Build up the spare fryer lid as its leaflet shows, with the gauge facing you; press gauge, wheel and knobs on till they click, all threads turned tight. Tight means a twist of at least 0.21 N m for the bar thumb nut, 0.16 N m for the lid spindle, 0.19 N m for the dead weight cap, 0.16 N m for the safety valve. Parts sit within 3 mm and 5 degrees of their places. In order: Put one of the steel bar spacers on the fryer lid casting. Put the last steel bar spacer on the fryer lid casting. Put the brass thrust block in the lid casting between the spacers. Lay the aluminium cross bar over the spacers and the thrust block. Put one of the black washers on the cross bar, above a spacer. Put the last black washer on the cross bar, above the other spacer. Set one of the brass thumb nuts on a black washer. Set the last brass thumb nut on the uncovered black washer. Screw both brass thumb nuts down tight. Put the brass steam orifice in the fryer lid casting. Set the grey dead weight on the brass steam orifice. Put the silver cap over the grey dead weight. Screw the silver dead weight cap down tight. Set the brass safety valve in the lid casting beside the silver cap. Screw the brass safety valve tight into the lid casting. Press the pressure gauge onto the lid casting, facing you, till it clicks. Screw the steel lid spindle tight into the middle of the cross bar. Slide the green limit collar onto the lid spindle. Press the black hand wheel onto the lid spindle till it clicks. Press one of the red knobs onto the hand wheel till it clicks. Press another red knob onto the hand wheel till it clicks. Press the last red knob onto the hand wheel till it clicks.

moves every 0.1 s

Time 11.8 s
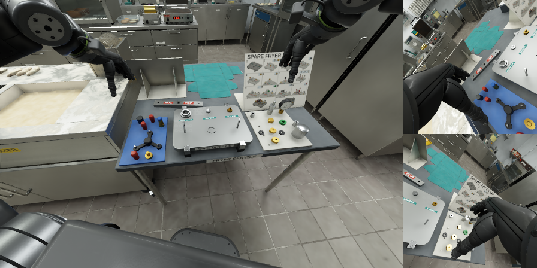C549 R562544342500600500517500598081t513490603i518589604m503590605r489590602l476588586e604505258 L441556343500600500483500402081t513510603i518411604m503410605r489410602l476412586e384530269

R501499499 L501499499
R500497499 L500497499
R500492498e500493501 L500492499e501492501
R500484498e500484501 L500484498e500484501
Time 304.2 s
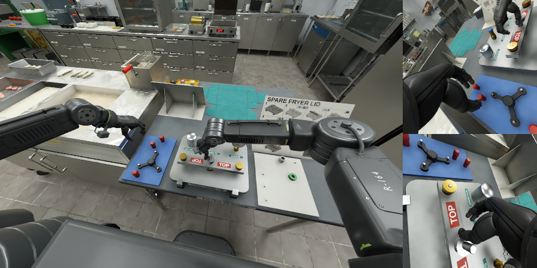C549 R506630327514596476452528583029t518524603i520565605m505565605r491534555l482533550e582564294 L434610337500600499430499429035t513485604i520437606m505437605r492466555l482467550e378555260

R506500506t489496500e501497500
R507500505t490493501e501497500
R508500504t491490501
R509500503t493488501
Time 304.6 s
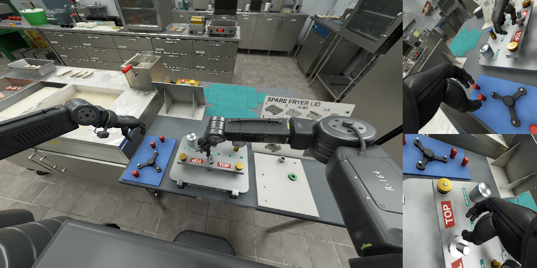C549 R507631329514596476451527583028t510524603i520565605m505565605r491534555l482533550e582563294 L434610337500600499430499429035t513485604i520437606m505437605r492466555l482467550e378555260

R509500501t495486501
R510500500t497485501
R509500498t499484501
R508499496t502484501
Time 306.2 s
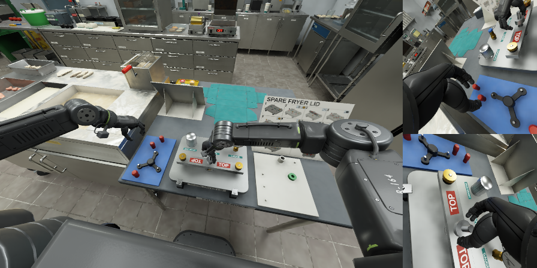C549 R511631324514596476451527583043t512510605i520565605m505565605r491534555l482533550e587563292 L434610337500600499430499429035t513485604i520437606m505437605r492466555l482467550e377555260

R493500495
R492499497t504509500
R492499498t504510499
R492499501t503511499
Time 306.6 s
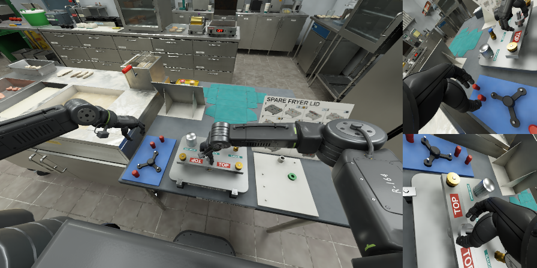C549 R509631323514596476451528583043t515510605i520565605m505565605r491534555l482533550e585564293 L434610337500600499430499429035t513485604i520437606m505437605r492466555l482467550e377555260

R493499502
R493499503t501512499
R495500505t499512499
R496500506t497512498
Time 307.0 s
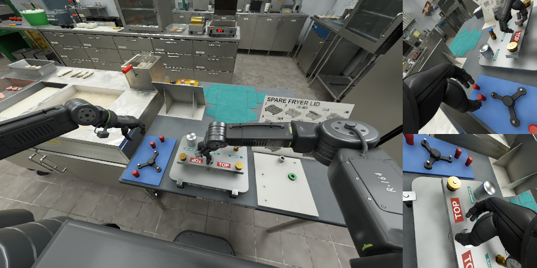C549 R507631324514596476451527583039t519513605i520565605m505565605r491534555l482533550e583564293 L434610337500600499430499429035t513485604i520437606m505437605r492466555l482467550e378555260

R498500507t495510498
R499500508t493509498
R501500508t492506499
R503500508t490503499
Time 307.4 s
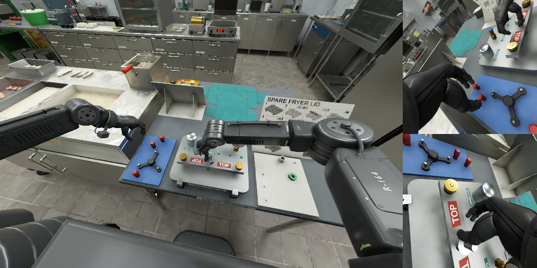C549 R506631326514596476452528583032t519521603i520565605m505565605r491534555l482533550e582565294 L434610337500600499430499429035t513485604i520437606m505437605r492466555l482467550e378555260

R504500507t489501500
R506500507t487498500
R507500506t487495501
R508500505t490491501
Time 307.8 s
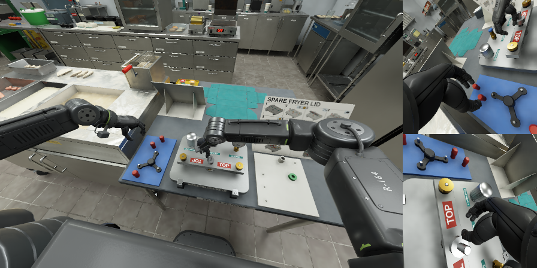C549 R507631328514596476451527583028t511525603i520565605m505565605r491534555l482533550e582564294 L434610337500600499430499429035t513485604i520437606m505437605r492466555l482467550e378555260

R509500502t492489501e504496499
R509500500t495487501
R509500499t498485501
R509500498t500484501
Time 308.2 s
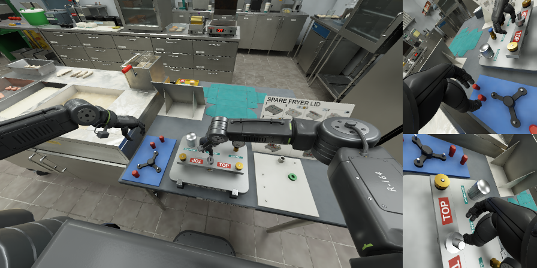C549 R509631329514596476451527583034t505519603i520565605m506565605r491534555l482533550e583563293 L434610337500600499430499429035t513485604i520437606m505437605r492466555l482467550e378555259

R508500497t503485501
R508500495t506487501
R507500495t508492501
R505499494t509496501
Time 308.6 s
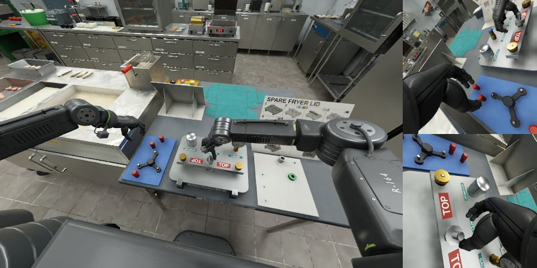C549 R511632328514596477451527583046t507507604i520565605m505565605r491534555l482533550e585563292 L434610337500600499430499429035t513485604i520437606m505437605r492466555l482467550e377555260

R504499493t508499501
R503499493t507502500
R502500492t507505500
R501500492t505506500
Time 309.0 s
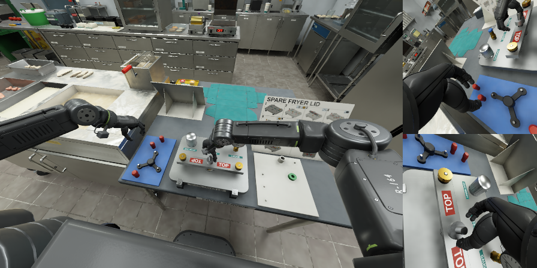C549 R512632326514596476451527583046t512507604i520565605m505565605r491534555l482533550e587563292 L434610337500600499430499429035t513485604i520437606m505437605r492466555l482467550e377555260

R500500492t505507500
R498499493t504507500
R496499493t504507500
R495499493t503507500
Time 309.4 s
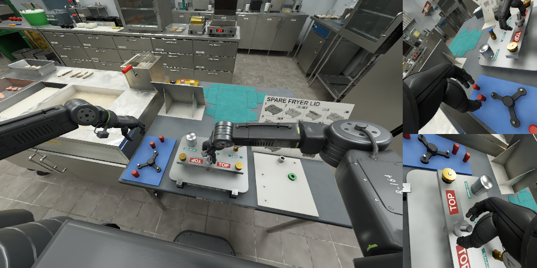C549 R512632324514596477451527583044t513509605i520565605m505565605r491534555l482533550e587564292 L434610337500600499430499429035t513485604i520437606m505437605r492466555l482467550e377555260

R494500494t504508499
R494500496t504509499
R493500497t503509499
R492499499
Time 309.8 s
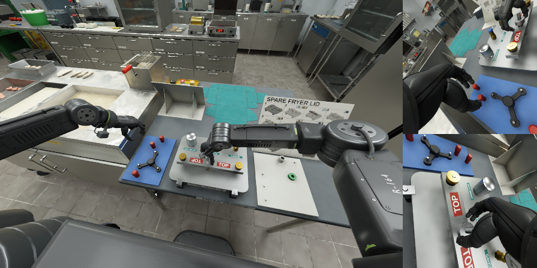C549 R510632323514596476451527583043t514510604i520565605m505565605r491534555l482533550e586564292 L434610337500600499430499429035t513485604i520437606m505437605r492466555l482467550e377555260

R492499501t502510499
R493499502t502511499
R494499503t500511499
R495499505t498512499
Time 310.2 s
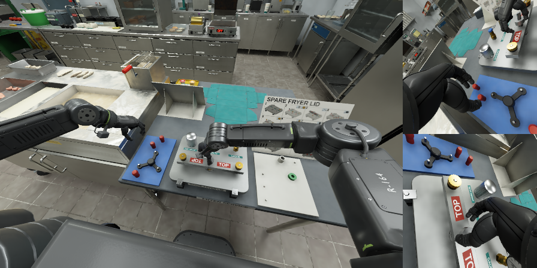C549 R507632323514596476451528583041t518511604i520565605m505565605r491534555l482533550e584565293 L434610337500600499430499429035t513485604i520437606m505437605r492466555l482467550e378555260

R496500507t496511499
R497500507t495511499
R499500508t493510499
R501500508t492509499
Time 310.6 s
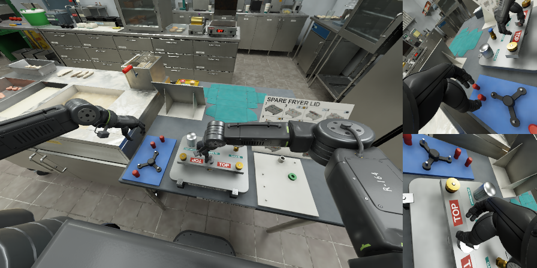C549 R506632325514596476451527583036t519517604i520565605m505565605r491534555l482533550e582565294 L434610338500600499430499429035t513485604i520437606m505437605r492466555l482467550e378555261

R503500509t490506499
R505500508t489503499
R506500507t487499499
R507501505t488495500
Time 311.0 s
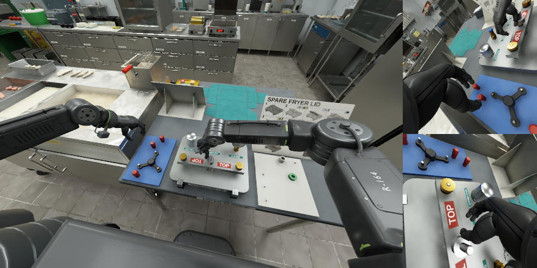C549 R506632328514596476452527583027t514526603i520565605m505565605r491534555l482533550e582565294 L434610337500600499430499429035t513485604i520437606m505437605r492466555l482467550e378555260

R508501504t490491500
R507501502t492488501
R505500500t495486501
Rt498485501
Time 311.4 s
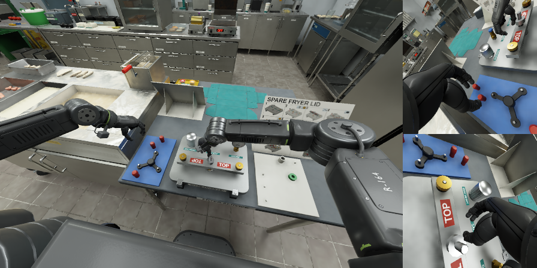C549 R507632329514596476451527583029t507523603i520565605m505565605r491534555l482533550e582565293 L434610337500600499430499429035t513485604i520437606m505437605r492466555l482467550e378555260

Rt499483501
Rt500482501
Rt501480501
R505500497t502479501
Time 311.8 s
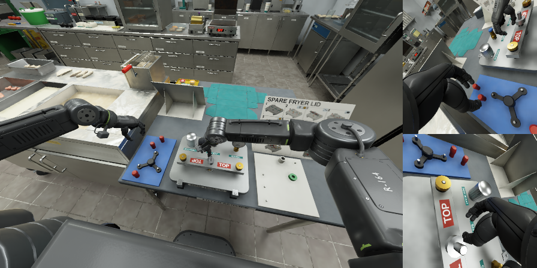C549 R507632329514596476451527583031t508522603i520565605m505565605r491534555l482533550e582565293 L434610337500600499430499429035t513485604i520437606m505437605r492466555l482467550e378555259

R507500497t503478501
R509500497t504476501
R510500495t503475501
R510501493t502473500
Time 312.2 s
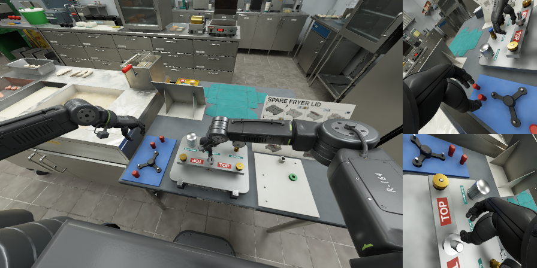C549 R509632329514596477451527583030t514522603i520565605m505565605r491534555l482533550e584564292 L434610337500600499430499429035t513485604i520437606m505437605r492466555l482467550e378555259

R510501492t500471500e506497498
R510501491t499468499
R510502489t497466499
R502499497500500500500t496463498
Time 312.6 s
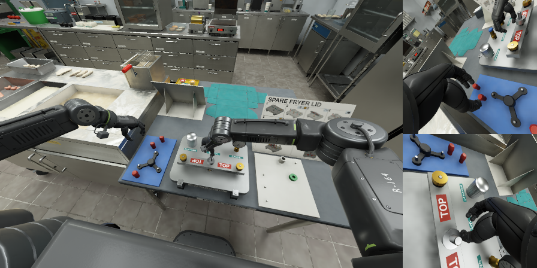C549 R511631329514596477452527583029t513523604i520565605m505565605r491534555l482533550e586563291 L434610336500600499430499429035t513485604i520437606m505437605r492466555l482467550e378555258

hold
R496497501t505484497
Rt502510501
Rt501521503
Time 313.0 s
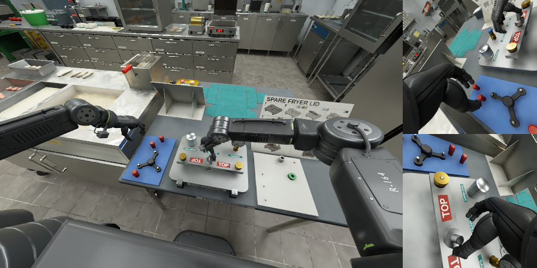C549 R510631330514596476452527583057t512495603i520565605m506565605r491534555l482533550e584563293 L434610337500600499430499429035t513485604i520437606m505437605r492466555l482467550e378555260

Rt500521502
Rt501519501
Rt501520500
Rt501521499
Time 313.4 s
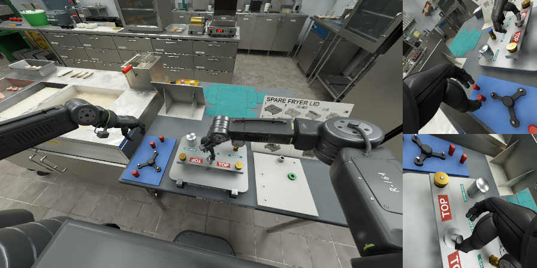C549 R510631330514596476452528583051t512501604i520565605m505565605r491534555l482533550e584563294 L434610338500600499430499429035t513485604i520437606m505437605r492466555l482467550e377555261

Rt501523499
Rt502525498
R500501502t502520499i500506500m500506500
R500497510i500507500m500507500
R499492519t502520499
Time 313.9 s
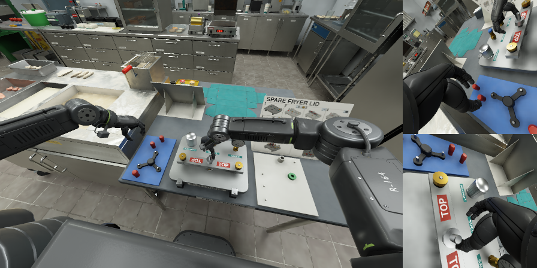C549 R510631330514596476452528583055t511503604i520570606m506570605r491534555l482533550e583563294 L434610338500600499430499429035t513485604i520437606m505437605r492466555l482467550e377555261

R499482519t503521499
R499472510t502501500i500501500
R502469491504498503500t500489501
R506474475507495505500t499486501
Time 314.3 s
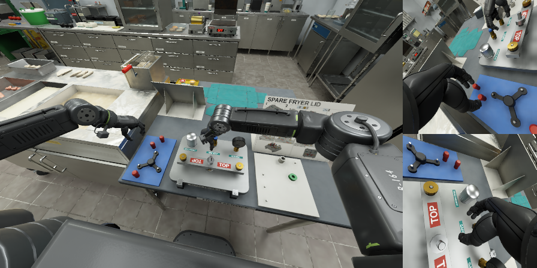C549 R510622333513597478450525583046t513514604i520572606m506572605r491534555l482533550e584560293 L434610337500600499430499429035t513485604i520437606m505437605r492466555l482467550e378555259

R509483463510493507500t499489501
R509492459511492508500e534500482
R506505467511492508500t500498500
R504519479509492507500
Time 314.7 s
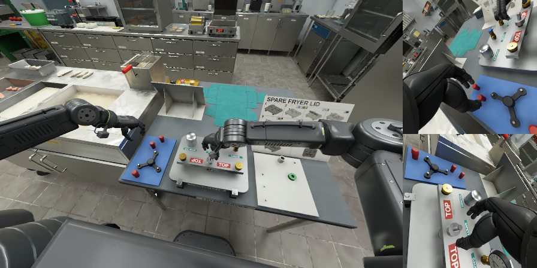C549 R512620322505600493441509580053t513506605i520572606m506572605r491534555l482533550e595559288 L434610337500600499430499429035t513485604i520437606m505437605r492466555l482467550e377555260

R502529490508493506500
R502532496507494505500
R501524498
hold
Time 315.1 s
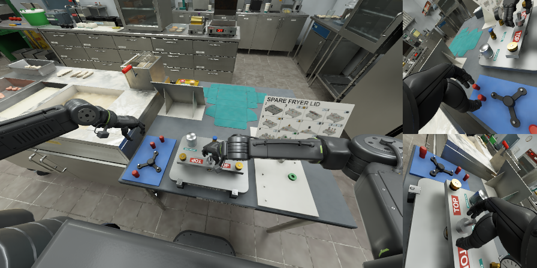C549 R512630321500600500436500576053t513506605i520572606m506572605r491534555l482533550e599568284 L434610337500600499430499429035t513485604i520437606m505437605r492466555l482467550e377555260

hold
hold
hold
R500500498501502501500t500504500i500496500m500495500
R499501497501505501500t500509500i500491500m500490500
